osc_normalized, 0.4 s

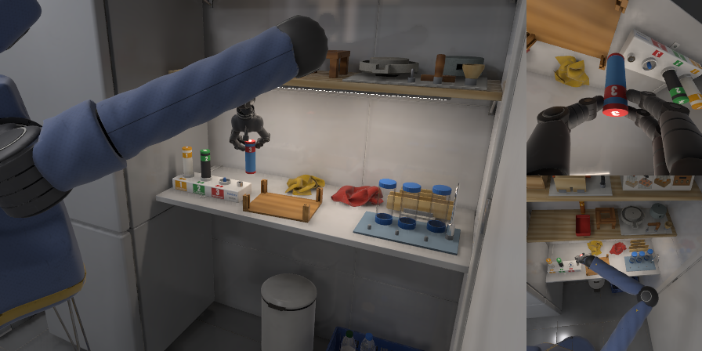R 875 144 234, 45 45 -77, -69 72 1, 30, tips 0 -26 175, 15 28 177, -15 25 177. Base. Camera -46 -1044 652, 60 73 -34, 77 -64 0

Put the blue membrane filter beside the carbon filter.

[-0.182, 0.533, -0.092, -0.003, 0.008, 0.108, 0.80, 0.000, 0.000, 0.000, 0.000, 0.000, 0.000, 0.000, 0.000, 0.000, 0.000, 0.000, 0.000]
